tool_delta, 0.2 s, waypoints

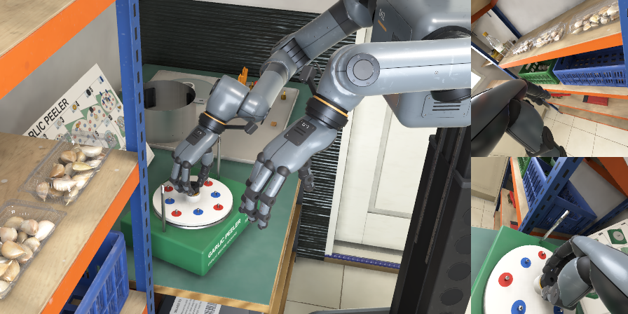R -66 830 1164, 1 100 0, -79 1 -62, 21, tips 11 29 123, 25 63 124, 6 69 125, -13 40 58. L 87 573 782, 0 100 1, 81 -1 59, 96, tips 17 13 122, 29 -106 123, 6 -107 125, -18 -107 121. Base. Camera 958, 2 54 84, 100 -3 0

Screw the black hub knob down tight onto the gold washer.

R495500499499500603479t514533486i499485495m500480492r500501499 L501501500500500500500 B500500500
